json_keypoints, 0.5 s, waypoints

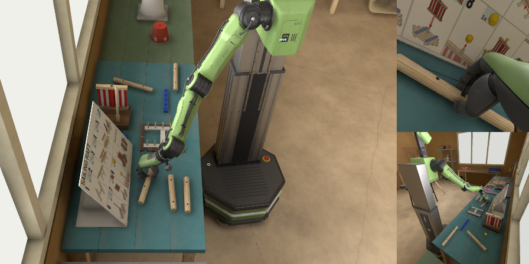R 406 -601 22, 2 4 -100, -37 -93 -5, 19, tips 15 30 124, 24 64 125, 7 64 125, -10 41 59. Base. Camera 1523 -732 1482, -67 19 -72, 19 98 8
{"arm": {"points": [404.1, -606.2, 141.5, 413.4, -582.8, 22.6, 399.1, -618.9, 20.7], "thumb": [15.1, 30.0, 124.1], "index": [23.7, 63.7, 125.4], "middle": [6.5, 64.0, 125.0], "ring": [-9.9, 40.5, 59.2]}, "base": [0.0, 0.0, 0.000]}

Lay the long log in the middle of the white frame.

{"arm": {"points": [405.8, -603.7, 180.2, 408.6, -592.7, 60.1, 399.8, -614.8, 60.2], "thumb": [16.0, 42.2, 120.6], "index": [22.7, 56.5, 123.4], "middle": [6.2, 57.5, 122.5], "ring": [-9.9, 41.5, 56.7]}}
